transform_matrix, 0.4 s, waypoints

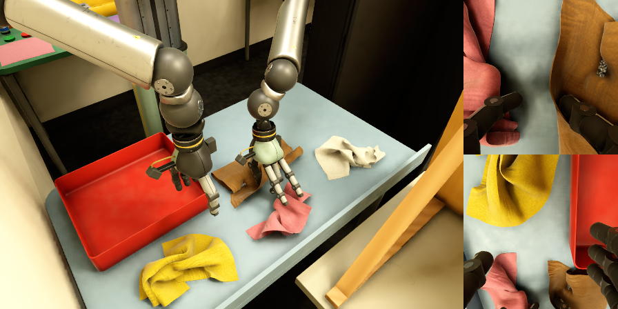R 563 -238 141, 9 0 -100, -100 -1 -9, 95, tips 0 -57 145, 23 55 147, 0 55 147, -23 55 147. L 570 -35 35, 25 -10 -96, -97 -3 -25, 36, tips 0 28 145, 23 -96 135, 0 -26 146, -23 -103 129. Base. Camera 974 -440 714, -58 41 -70, 60 80 -2
right matrix: 0.013 -0.996 0.089 0.563 -1.000 -0.013 0.001 -0.238 0.000 -0.089 -0.996 0.141; gripper: 0.095; thumb: 0.000 -0.057 0.145; index: 0.023 0.055 0.147; middle: 0.000 0.055 0.147; ring: -0.023 0.055 0.147
left matrix: 0.003 -0.969 0.248 0.570 -0.994 -0.029 -0.101 -0.035 0.105 -0.246 -0.964 0.035; gripper: 0.036; thumb: 0.000 0.028 0.145; index: 0.023 -0.096 0.135; middle: 0.000 -0.026 0.146; ring: -0.023 -0.103 0.129
base: 0.000 0.000 0.000

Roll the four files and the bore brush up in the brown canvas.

right gripper: 0.096
left matrix: 0.004 -0.969 0.246 0.566 -0.994 -0.030 -0.101 -0.007 0.105 -0.245 -0.964 0.039; gripper: 0.037; thumb: 0.000 0.028 0.144; index: 0.023 -0.100 0.132; middle: 0.000 -0.026 0.147; ring: -0.023 -0.102 0.129
